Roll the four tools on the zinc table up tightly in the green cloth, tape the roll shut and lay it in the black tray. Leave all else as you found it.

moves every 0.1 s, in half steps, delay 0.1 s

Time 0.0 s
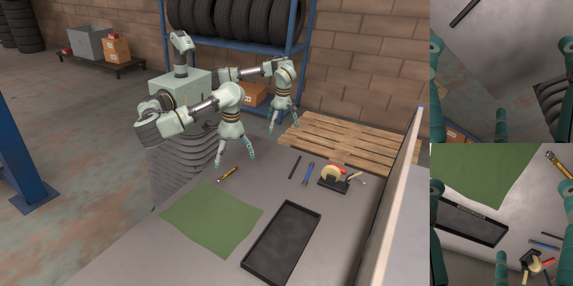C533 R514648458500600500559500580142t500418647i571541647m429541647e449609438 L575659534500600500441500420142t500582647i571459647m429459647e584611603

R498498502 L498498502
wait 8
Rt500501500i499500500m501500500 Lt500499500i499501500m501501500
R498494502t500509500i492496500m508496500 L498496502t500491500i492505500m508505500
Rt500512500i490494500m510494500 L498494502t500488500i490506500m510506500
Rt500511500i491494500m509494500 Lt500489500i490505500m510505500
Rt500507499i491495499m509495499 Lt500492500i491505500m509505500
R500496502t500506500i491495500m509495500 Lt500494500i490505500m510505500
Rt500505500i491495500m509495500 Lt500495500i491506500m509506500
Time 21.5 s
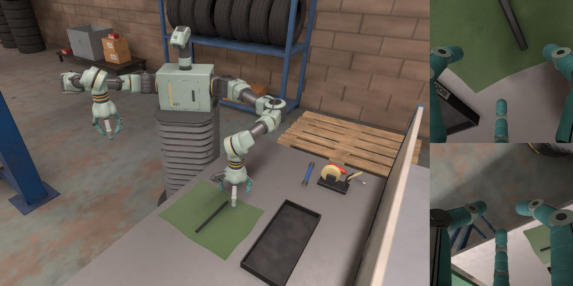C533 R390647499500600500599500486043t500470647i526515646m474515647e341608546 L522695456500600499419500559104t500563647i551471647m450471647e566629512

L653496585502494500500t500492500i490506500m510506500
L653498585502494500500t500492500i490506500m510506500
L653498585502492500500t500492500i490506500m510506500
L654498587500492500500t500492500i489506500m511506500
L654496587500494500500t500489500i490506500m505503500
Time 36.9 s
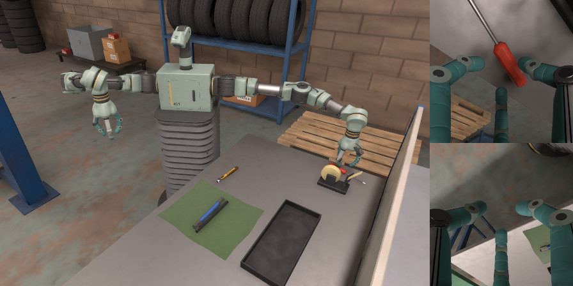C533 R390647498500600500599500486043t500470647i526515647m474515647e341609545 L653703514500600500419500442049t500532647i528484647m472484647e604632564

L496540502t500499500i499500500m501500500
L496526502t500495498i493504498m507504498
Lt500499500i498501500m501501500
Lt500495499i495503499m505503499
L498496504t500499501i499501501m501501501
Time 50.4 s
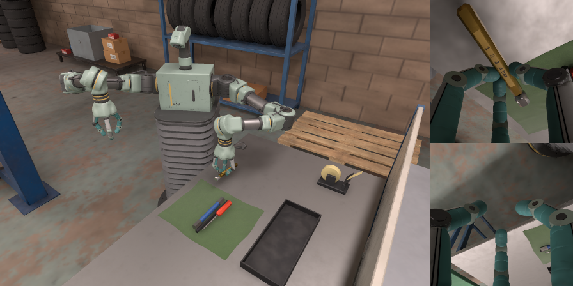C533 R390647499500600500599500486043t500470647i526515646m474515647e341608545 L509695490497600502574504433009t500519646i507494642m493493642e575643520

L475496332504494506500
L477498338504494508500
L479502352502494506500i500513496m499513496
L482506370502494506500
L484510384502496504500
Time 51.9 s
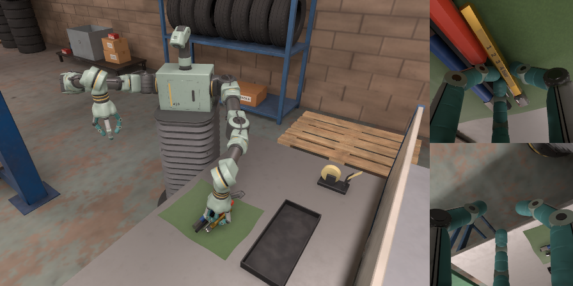C533 R390647499500600500599500486043t500470647i526515646m474515647e341608546 L500709434489599509578514439010t500520646i508494643m493493642e524643498

hold
hold
L502496506
hold
hold
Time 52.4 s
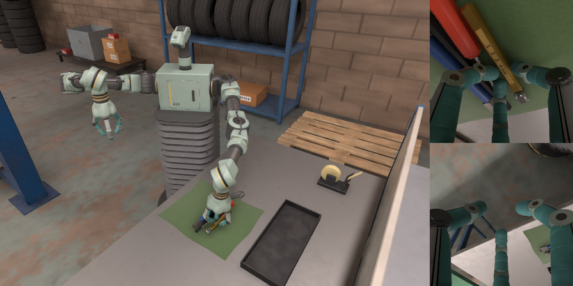C533 R390647499500600500599500486043t500470647i526515646m474515647e341608546 L500709434489599509578514439014t500522646i509493643m491492642e524643498

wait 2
R504500504500498500500 L500492506
R514514514500486500500 L502468508
R524532522500470500500 L502444510t500504500i505497501m495498501
R531542529500462500500 L498442528498506500500t500509501i513494503m487494503
R533542529500460500500 L491458548498514500500t500506500i513494503m486494503
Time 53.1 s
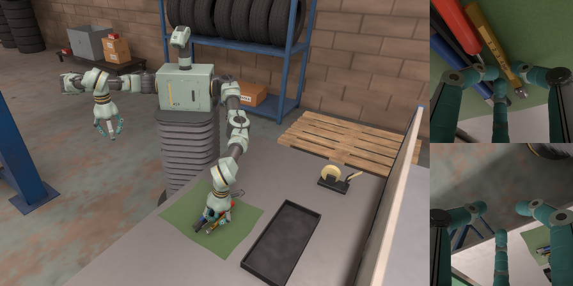C533 R391650500500600500600500493043t500470647i526515646m474515647e341610545 L500706434489599509578514439016t500523646i510492643m490492643e525641498

R532540527500462500500 L485476566496522500500t500503500i511495502m489495502
R532540527500462500500 L483482572496526500500t500501500i506497501m494497501
R537548531500456500500 L478488590496532498500i504498501m497498501
R541558537500450500500 L472492608496536498500m498499501
R549568541500440500500 L464496629496544498500
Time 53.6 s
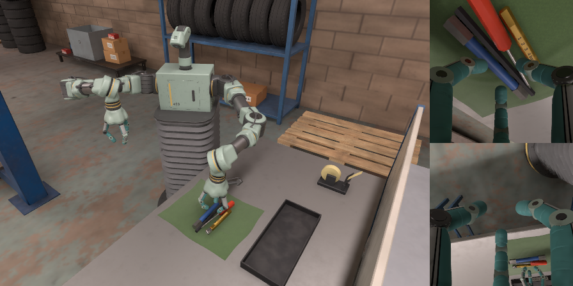C533 R398659505500600500598500522043t500470647i526515646m474515647e341615543 L498700446491599507568511428042t500530646i525485646m476485646e542640501

R553574547500434500500 L460498643496548498500
R557578549500430500500 L457498653496554498500
R559582553500428498500 L457498659494556498500
R561584553500426498500 L455498661494556498500e512514508
R559584553500426498500 L455498661494556498500
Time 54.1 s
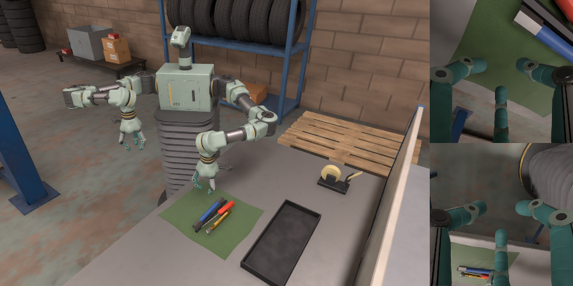C533 R409675514499600500577500564043t500470647i526515646m474515647e344624539 L490700475495600505540507408043t500530647i526485646m475485646e554641506

R559584551500426500500 L455498661496556496500
R559582551500428500500 L455498659494556496500
R555576547500432500500 L459498651496552496500
R547566541500442500500 L462498635496548498500
R533546531500458500500 L474498600498536498500
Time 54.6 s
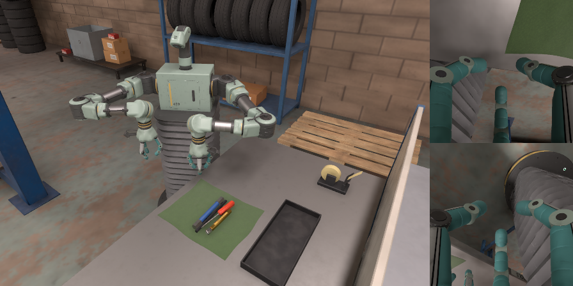C533 R421693525500600500534500594043t500470647i526515647m474515647e352633531 L480700508499600501501501400043t500530647i526485646m475485646e551643504

R518524518500476498500 L485498560
R508508508 L494498524
hold
hold
hold
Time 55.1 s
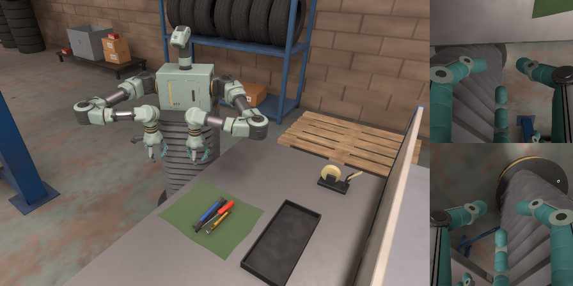C533 R426700528500600500515500599043t500470647i526515646m474515647e356637528 L477700521500600500485500401043t500530647i526485646m475485646e544644502

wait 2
B502497505
B505492513
B509485524
B512479533
R496498500500500500500 B516473543
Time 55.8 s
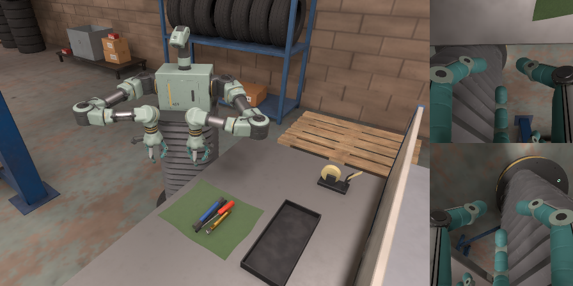C533 R426699526500600500512500599043t500470647i526515646m474515647e355637524 L478700520500600500488500401043t500530647i526485646m475485646e545644503

R496498502 B520468551
B524463560
B527458567
B530455574
B532452579
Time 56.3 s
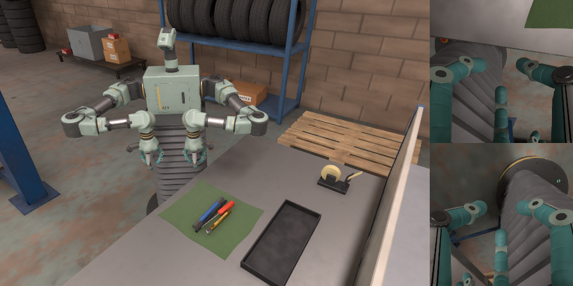C533 R423699512500600500494500600043t500470647i526515646m474515647e355637497 L475700515500600500506500400043t500530647i526485646m475485646e545644511

B534450583
B535447586
B536446588
B537446589
B537447589
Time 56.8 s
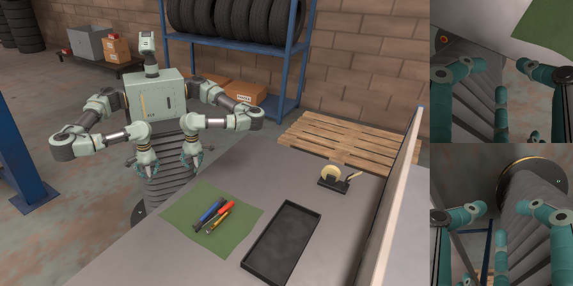C533 R425699489500600500466500594043t500470647i526515647m474515647e364637455 L474700507500600500535500406043t500530647i526485646m475485646e542644523

B536447587
B534449584
B533451580
B531454575
B528457569
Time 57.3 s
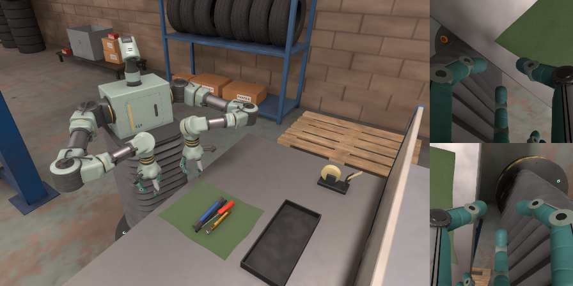C533 R434699467500600500440500580043t500470647i526515646m474515647e386637417 L476700498500600501561500420043t500530647i526485646m475485646e536644534

B524462562
B521467555
B518472546
B514477537
B510483527
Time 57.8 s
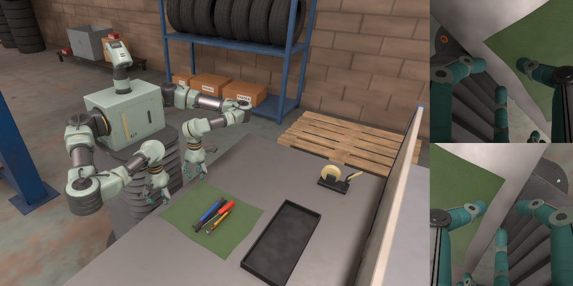C533 R444699453500600500424500565043t500470647i526515646m474515647e408637395 L478700493500600501576500435043t500530647i526485646m475485646e530644540

B506490517
hold
hold
hold
hold
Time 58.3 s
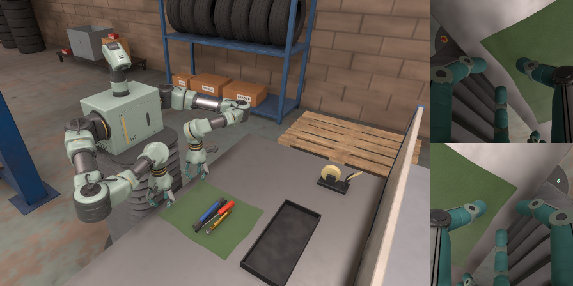C533 R447699451500600500421500561043t500470647i526515647m474515647e414637390 L479700492500600500579500439043t500530647i526485646m475485646e528644542

hold
R500502498 L500502498
R504520494 L504518494
R508540490500498500500 L506538490500498500500
R510550488 L508548488
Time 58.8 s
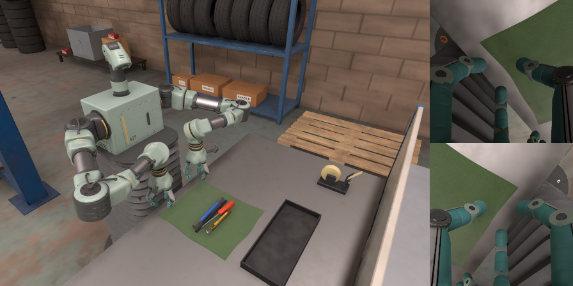C533 R448700450500600500421500561043t500470647i526515646m474515647e414638390 L480700492500600500579500439043t500530647i526485646m475485646e528644542

R508548490 L506548490
R504542494 L504540496
R500536498 L500534500
R498524502 L498522502
R498510502
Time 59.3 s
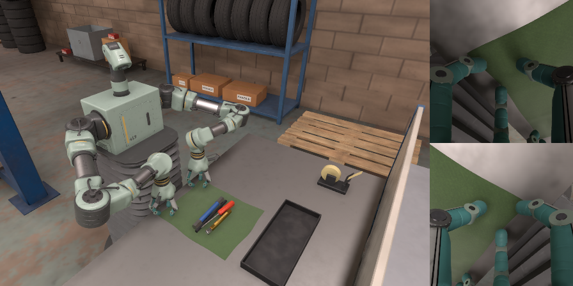C533 R449710448500600500420499560043t500470647i526515646m474515647e412644390 L481710490500600501580501440043t500530647i526485646m475485646e527650542

hold
Ri501501501m499501501
Rt500499500 Lm499500501
Rt500503501i497499501m502499501 Lt500496501i497501501m502502501
R502504502t500504501m503498501 L500504498t500496500m503502500
R506502500t500505500i496498500m504498500 L502504494t500495500i496502500m504502500
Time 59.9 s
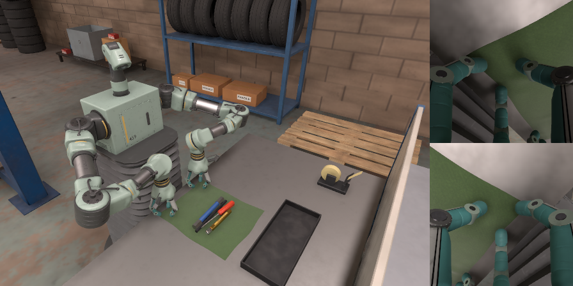C533 R449711448500600500420500560040t500472647i524514646m475514646e412644390 L481711490500600500580500440040t500528647i524486646m476486647e527651542

R508504502t500506500i496498500m504498500 L502504490t500494500i496503500m504502500
R510504500t500506500i496498500m504498500 L504504490i496503500m504502500
R510502502t500505500i496498500m504498500 L502504490t500495500i497502500m504502500
R510502502t500505500i497498500m504498500 L502504492t500495500i496502500m504502500
R510502502t500505500i497498500m504498500 L502504492t500496500m503502500
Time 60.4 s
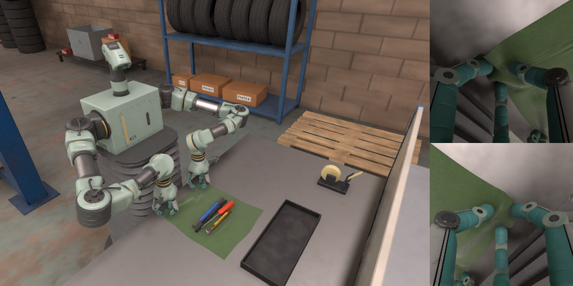C533 R452711448500600500420500560026t500481646i518511646m480511646e413644390 L482711488500600500580500440026t500519646i519489646m481488646e527651541

R510502500t500504500i497498500m504498500 L502504492t500496501i497502501m503502501
R510502500t500504500i497498500m504498500 L502502490500500500500t500496501i497502501m503502501
R510502500t500504500i497498500 L502504490t500496501i497502501m503502501
R510502500t500504501i497498501m503498501 L502504490t500495500i496502500m504503500
R510502502t500504501i497498501m503498501 L502504490t500495500i496502500m504503500
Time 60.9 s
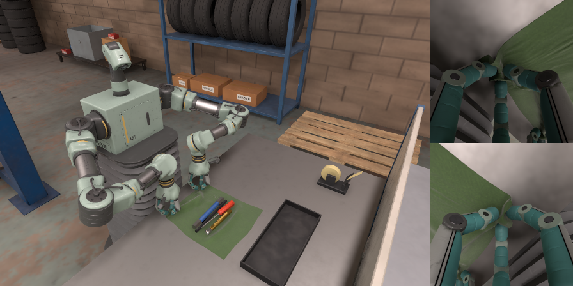C533 R454711448500600500420500560013t500489646i513508646m485509646e414644391 L482711486500600500580500440012t500511647i513492646m486491646e526650540

R508502502t500504501i497498501m503498501 L502504492t500495500i496502500m504503500
Rt500505500i496497500m504498500 Lt500496500i497503500m504503500
Rt500505500i496497500m504497500 Lt500495500i496503500m504503500
Rt500505500i496497500m504497500 Lt500499500i500501500m504503500
Rt500500499i499499499m505497499 Lt500493496i491506495m509506495
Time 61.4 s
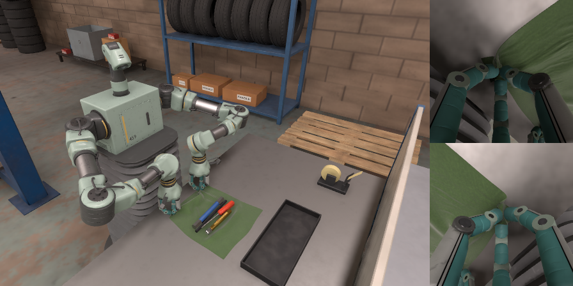C533 R456710448500600500420500561004t500494648i510507647m489506647e415644391 L483711484500600500580500440005t500506647i510493647m489493647e526650539

R498502502m506496499 L498504502t500480488i476515483m524515483
R490490504t500515492i483489490m516490490 L494490508t500470478i466521468m534521468
R484474508t500527484i470482477m529484477 L488474514t500468476i464522464m536522464
R482458508t500535474i462478463m537479462 L486458514t500469476
R490446504 L490446510
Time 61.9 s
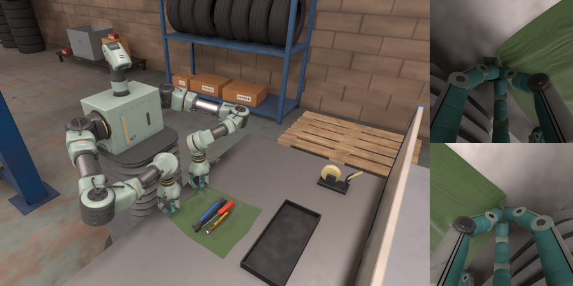C533 R454709449500600500420500560001t500495647i508507647m492506647e415643391 L482709485500600500580500440001t500505646i508493646m491493646e526650539

R506440492 L504440498
R526440480m536477463 L524438484
R541442469 L542442471
R549448463 L551446465
R555456459 L555456459
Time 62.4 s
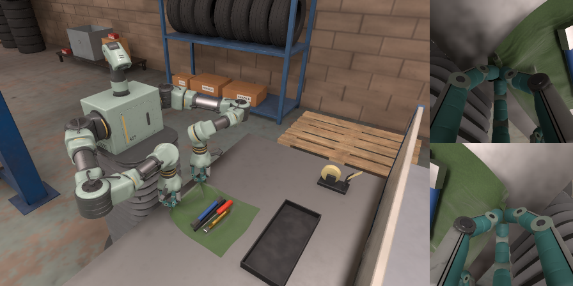C533 R458697446500600500420500560001t500495647i507507647m492506647e415635390 L485697483500600500580500440001t500504646i508493646m491493646e527642538

R557464455 L559464457
R561472453 L561472455
R561480453 L563478455
R563488453 L563486453
R563496453 L565494453
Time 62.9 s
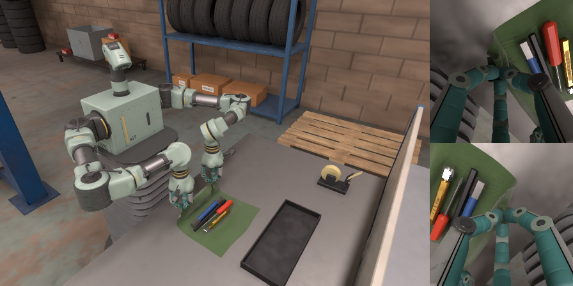C533 R471691436500600501420499560001t500495647i507507647m492506647e417629391 L498691473499600500580501440001t500504646i508493646m491493646e528634537

R563506451 L565504453
R563512453 L563512453
R561520453 L563520455
R559524455 L559526455
R551530461 L553530461
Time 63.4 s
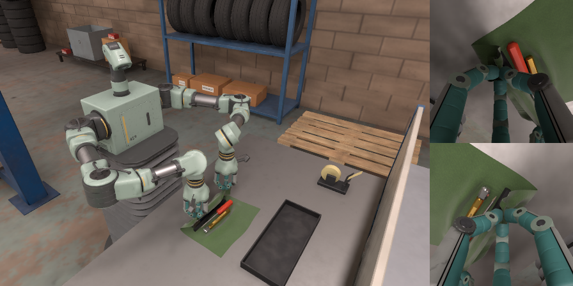C533 R485693426499600501420499560001t500495647i507507647m492506647e421628394 L512693463499600501580501440001t500504646i508493646m491493646e526633532

R543532467 L543534467
R534536473 L536536475
R530536477 L532538479
R526538480 L528538480
R524536482 L526538482
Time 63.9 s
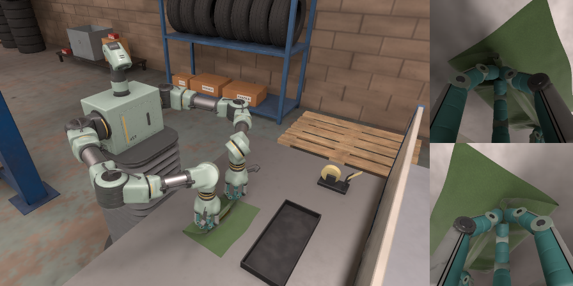C533 R493700419500600501420499560001t500495647i507507647m492506647e426632397 L521700456499600500580501440001t500504646i508493646m491493646e524636527

R516526488 L518526488
R508512494
hold
hold
hold
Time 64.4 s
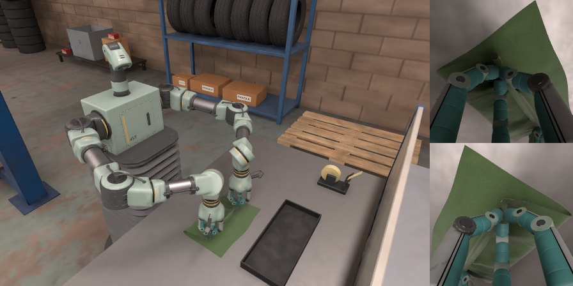C533 R496705417500600500420499560001t500495647i507507647m492506647e429635399 L524705454500600500580500440001t500504646i508493646m491493646e523639524

hold
R500500500t500533475i465477464m536478464 L502500500t500470477i465522466m535522466
R502502498t500522484i474482476m527483476 L504502498t500481485i474517477m526517477
R504504496t500499495i495495493m505495493 L504504498t500502496i495505493m506505493
R506502496t500482499i512505499m489505499 L504504496t500518500i511495500m489496500
R506502496t500480500i515507501m486508501 L506504496t500520501i514492501m487493501
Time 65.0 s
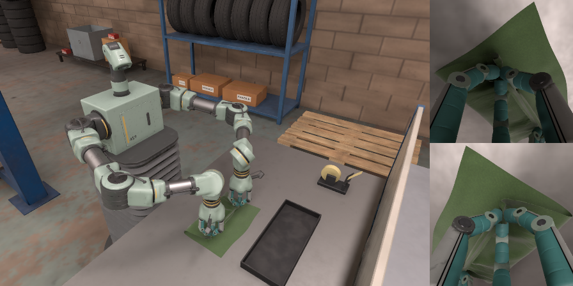C533 R497705417500600500420500560002t500493646i508506646m491505646e429636399 L525705453500600500580500440002t500507645i508495645m491494646e523639524

R506502496t500482501i516508502m485509502 L506502496t500518502i515491503m486491502
R504504496t500494500i507504501m493504501 L504502496t500506501i507496501m493496501
R506500496t500497500i504502500m496502500 L504498496t500503500i504498500m496498500
R512484492t500497500i504502500m497502500 L510484492t500503500i504498500m496498500
R520464486m497502500 L520466486
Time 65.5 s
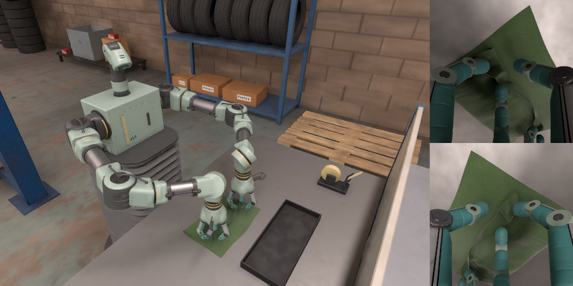C533 R498706415500600500420500560037t500473646i523513646m477513646e430636400 L526706452500600500580500440036t500527647i522487646m477487646e522640522

R531456467496500496500 L540458477498500496500
R541462449494500492500 L555462469494500494500
R545478437494500490500 L565476465492500490500
R543488439494500490500t500500501 L561486467492500490500
R527494460 L542494479
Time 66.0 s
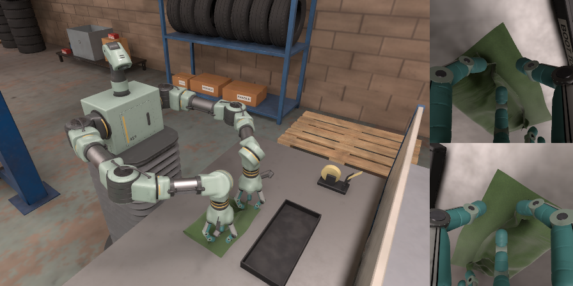C533 R505700408503600498420503560044t500470646i526515646m474515647e433632402 L535700447502600498580497440044t500530646i526485646m474485646e520636518

R512496480
L504496500
hold
hold
hold
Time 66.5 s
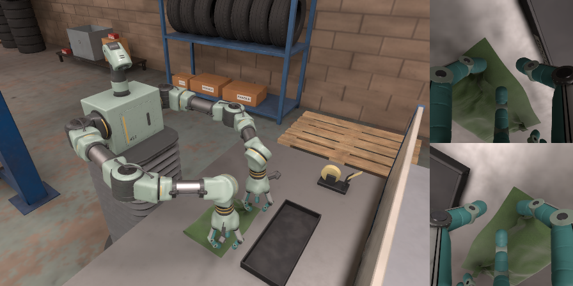C533 R509700402505600496420506560044t500470647i526515646m474515647e435632404 L540700444505600496580493440044t500530646i526485646m474485646e519635515

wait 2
R498518502 L498518500
R500538500 L500538498
R500550500 L500550498
R500546498 L502548500
R498540500 L500538502
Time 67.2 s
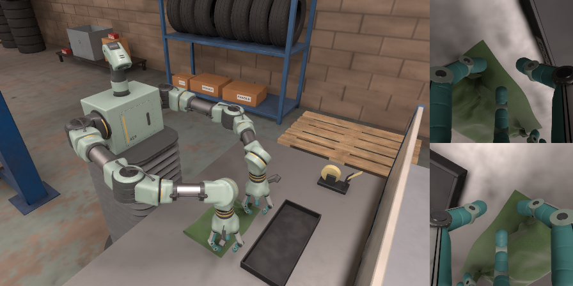C533 R509705402505600496420507560044t500470647i526515646m474515647e436636405 L541705443505600496580493440044t500530646i526485646m474485646e518638514

R498532502 L498532504
R496522504 L496520502
R498508502
Ri500501501
hold
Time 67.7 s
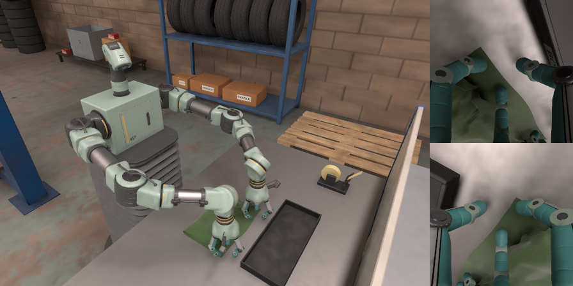C533 R510710402506600496421507560043t500470647i526514646m475514646e436639405 L541711443506600496580493440043t500530646i526486646m474485646e517642513

Rm499501501 Li500499501m500499501
Rt500505500i498500501m502499501 L498504502t500496500i497501501m502501501
R498506504t500506500i497499501m503498501 L496504502t500495500m503502501
R498506506t500506500i497499501 L494506502t500495500i496502500m504502500
R498506508t500506500i497498501m504498501 L492506500t500495500i496502500m504502500
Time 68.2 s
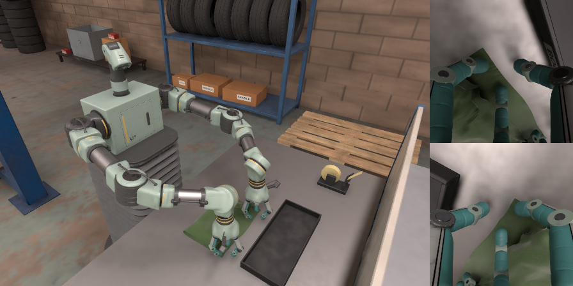C533 R510710402506600497421507560036t500475647i523513646m476514646e437639406 L540711443505600496580493440037t500526646i523487646m476486647e517642513

R496506510t500506499i496498500m504498500 L492506500t500495500i496502500m504502500
R496506510t500506499i496498500m504498500 L490506500t500495500i496501500m504502500
R496506510t500505500i496499500m504498500 L490506500t500495500i497501500m504502500
R496506508t500504501i497499501m504499501 L490506502t500495500i497501501
R496506508t500504500i497499501m503499501 L490504502t500495500i497501501m503501501
